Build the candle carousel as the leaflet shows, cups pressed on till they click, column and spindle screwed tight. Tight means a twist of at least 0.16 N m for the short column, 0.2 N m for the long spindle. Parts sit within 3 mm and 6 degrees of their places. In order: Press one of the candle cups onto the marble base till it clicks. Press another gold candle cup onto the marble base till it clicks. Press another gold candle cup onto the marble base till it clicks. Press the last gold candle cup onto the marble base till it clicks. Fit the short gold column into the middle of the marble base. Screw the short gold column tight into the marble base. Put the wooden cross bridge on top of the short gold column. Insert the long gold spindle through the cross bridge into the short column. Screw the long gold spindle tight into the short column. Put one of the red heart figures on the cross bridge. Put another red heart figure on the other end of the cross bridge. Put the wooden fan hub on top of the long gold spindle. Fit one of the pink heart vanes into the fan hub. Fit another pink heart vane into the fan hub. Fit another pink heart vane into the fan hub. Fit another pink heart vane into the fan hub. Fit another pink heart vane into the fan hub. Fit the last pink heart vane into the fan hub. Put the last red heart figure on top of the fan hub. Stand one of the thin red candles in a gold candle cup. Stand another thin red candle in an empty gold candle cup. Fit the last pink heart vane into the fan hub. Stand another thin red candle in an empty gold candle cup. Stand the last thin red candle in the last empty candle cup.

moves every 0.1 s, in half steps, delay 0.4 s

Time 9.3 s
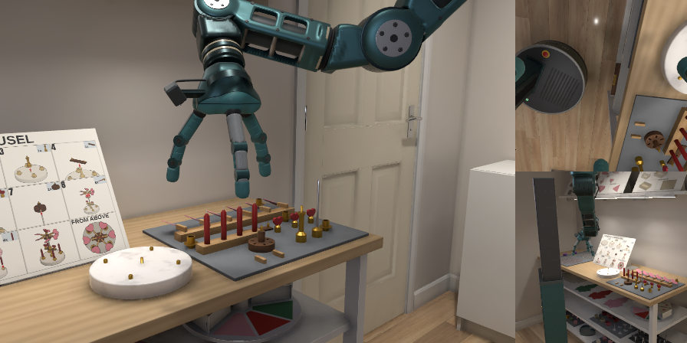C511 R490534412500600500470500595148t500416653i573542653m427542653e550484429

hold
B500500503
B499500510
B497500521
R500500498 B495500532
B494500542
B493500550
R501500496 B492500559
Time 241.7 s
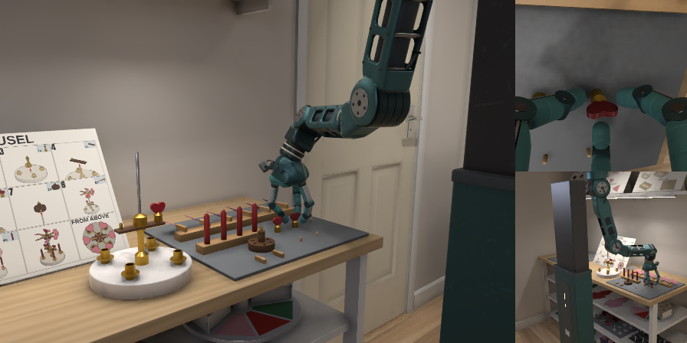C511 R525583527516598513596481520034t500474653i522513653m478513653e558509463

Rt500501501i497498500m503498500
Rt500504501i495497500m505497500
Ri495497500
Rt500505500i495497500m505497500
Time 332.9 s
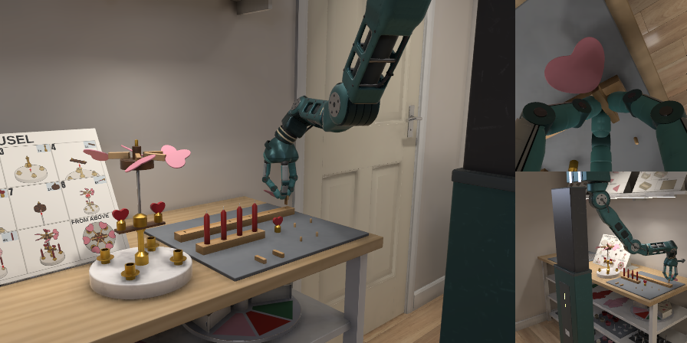C511 R519576558503600497594496467005t500491651i514508652m493504651e552511491

R465472461500486500500
R450460437500478498500
R440450423500472498500
R433444414500468498500
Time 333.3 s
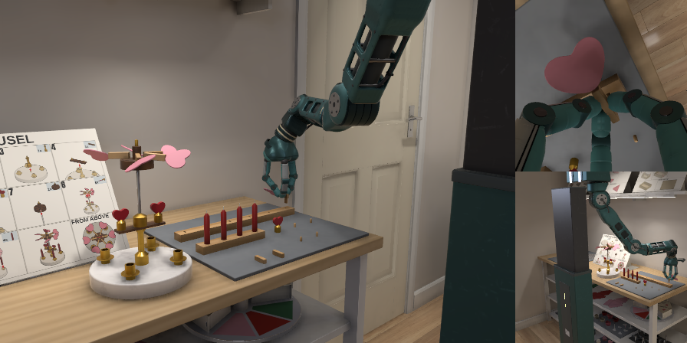C511 R519575558503600496594496467005t500491651i514508652m493504651e552511491

R429440412500468500500
R427440411500468500500
R427440411500468500500
R427440410500466500500
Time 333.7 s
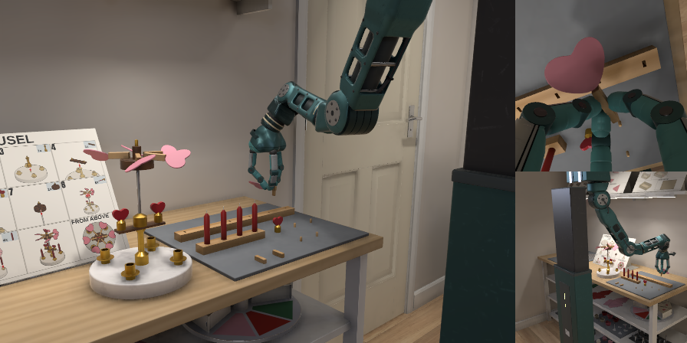C511 R509567547504600498598496481005t500491651i514508652m493504651e549515484

R427440410500466502500
R427438411499468504500
R427440411499468504500
R427440411501466504500
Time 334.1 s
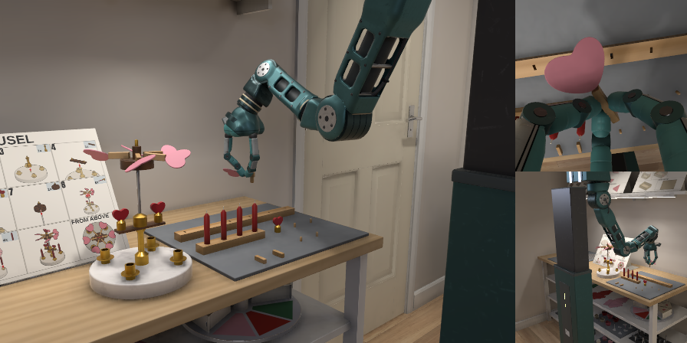C511 R493552526505600501600495507005t500491651i514508652m493504651e544517477

R427442411501466504500
R427442411501466504500
R427444410503464506500
R427446410503464506500
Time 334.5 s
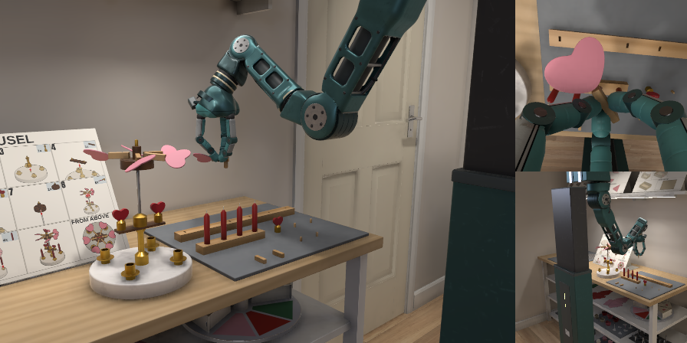C511 R478540507502600503595497531005t500491651i514508652m493504651e536516473

R429450410503462506500
R430454408503460506500
R428460406503458504500
R430470404502456502500
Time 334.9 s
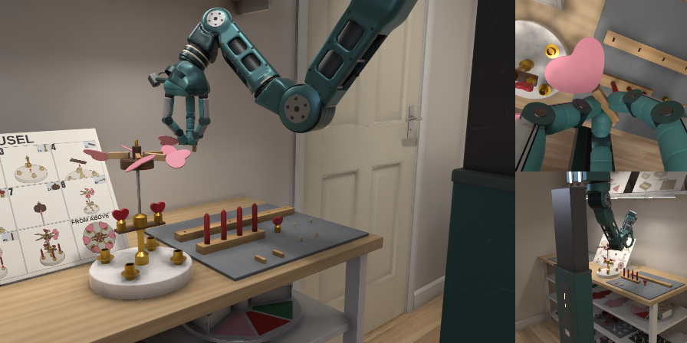C511 R462528488497600506584499554005t500491651i514508652m493504651e525512469

R432482402502454502500
R440500403500454500500
R451516411501456496500
R467532433501466496500
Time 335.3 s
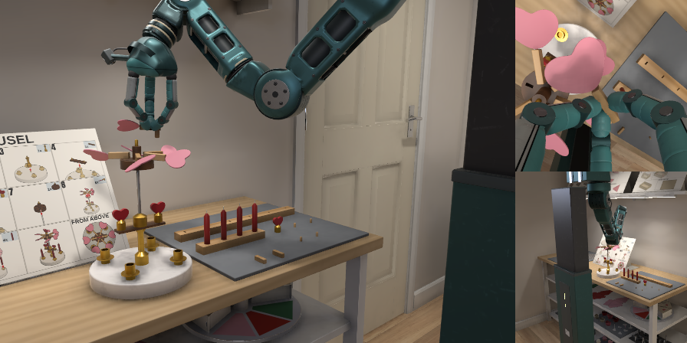C511 R447518468492599507565500576005t500491651i514508652m493504651e512505463

R480538457498478498500
R492528481498488498500
hold
hold
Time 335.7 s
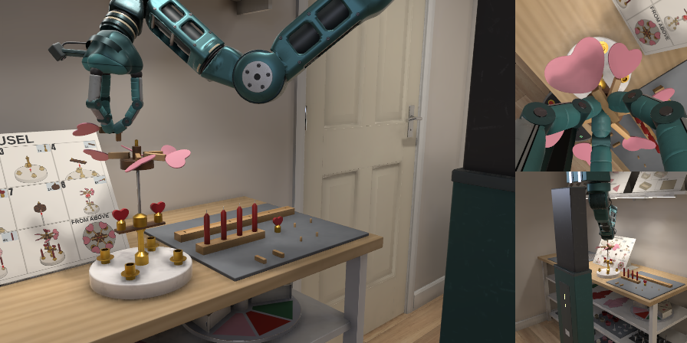C511 R436520448493600505537498593005t500491651i514508652m493504651e503497454

hold
R516502504500496500500
R531504506498492498500
R537506509498492498500
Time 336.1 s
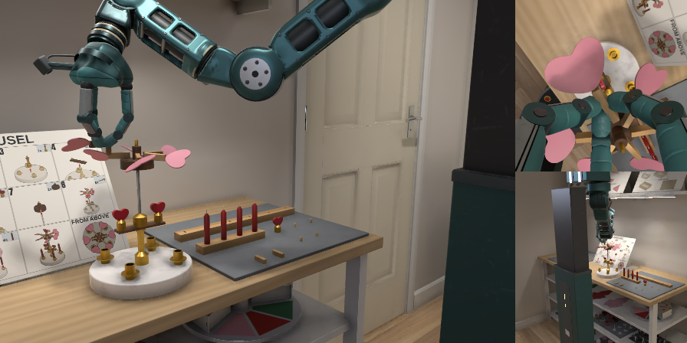C511 R434524444494600504529498596005t500491651i514508652m493504651e501496451

R533506508498492498500
R522512505
R508514503500498498500
R500514500
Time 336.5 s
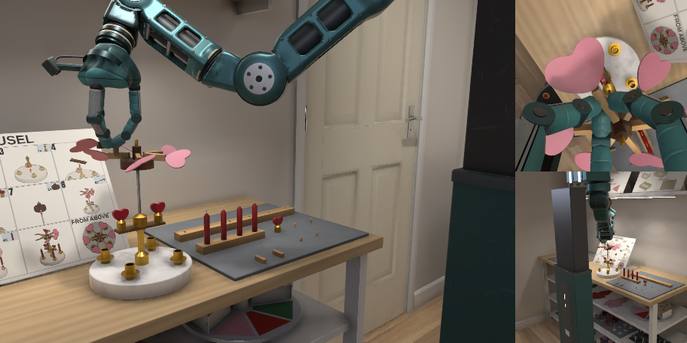C511 R438525445494600504526498597005t500491651i514508652m493504651e503498452

R500512500
hold
R500502500
hold
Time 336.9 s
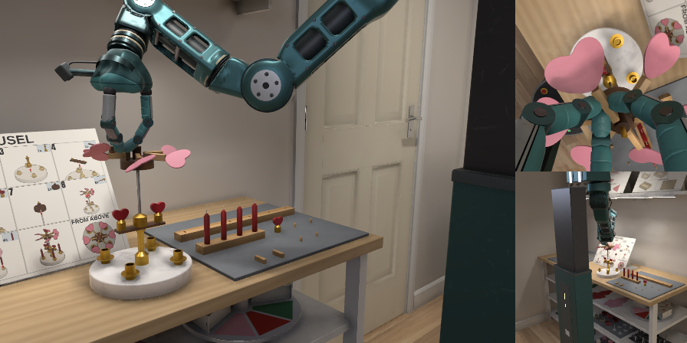C511 R442527446495600503523498597005t500491651i514508652m493504651e506501453

hold
hold
hold
hold
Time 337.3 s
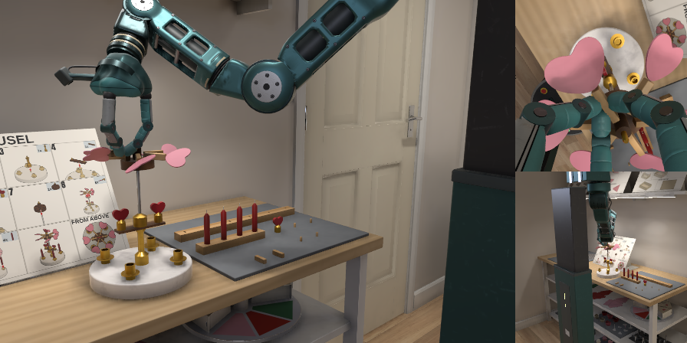C511 R442528446495600503523498597005t500491651i514508652m493504651e506502453

hold
hold
R500510500
R500518500
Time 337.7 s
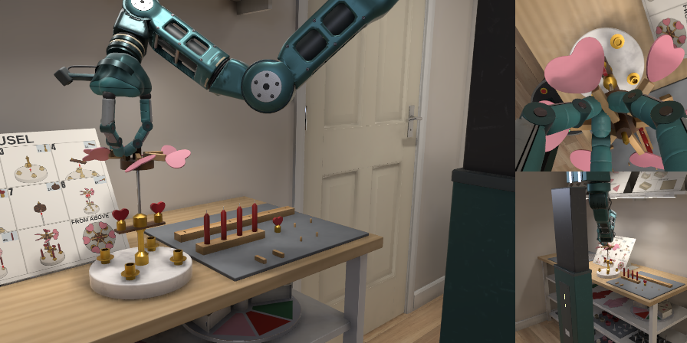C511 R442528446495600503523498597005t500491651i514508652m493504651e506502453

R502514500
hold
R502502500
hold
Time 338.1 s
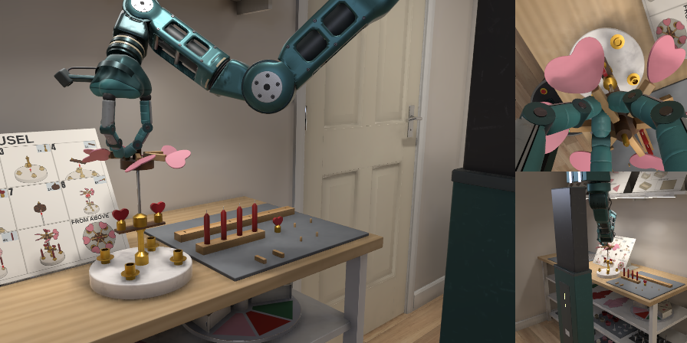C511 R442529446495600503523498597005t500491651i514508652m493504651e506502453

R500502500500502500500
R498502502500508500500
R496500503500516500500
hold
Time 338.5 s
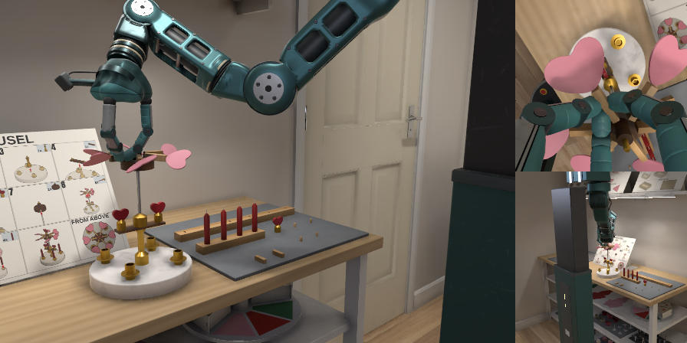C511 R442531446495600503523498597005t500491651i514508652m493504651e507502453

R498500502500506500500
hold
R500500500
hold
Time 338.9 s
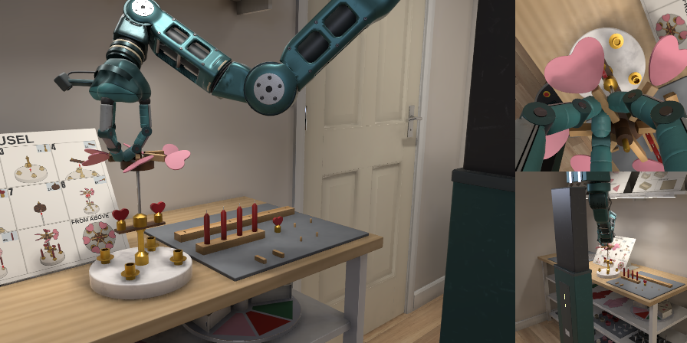C511 R441531446495600504530498595005t500491651i514508652m493504651e507503452

hold
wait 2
Rt500502499i491495496m504498497
Rt500495501i497498498m496502500
Rt500491502i502501500m491505502
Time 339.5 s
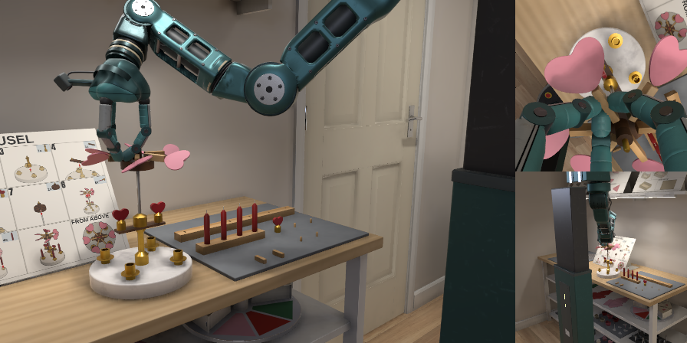C511 R441531446496600504531498595005t500491651i514508652m493504651e507503452

Rt500491502i502501500m491505502
Rt500493501i502501500m490506502
Rt500495500m490506502
Rm490506503
Rm490506504
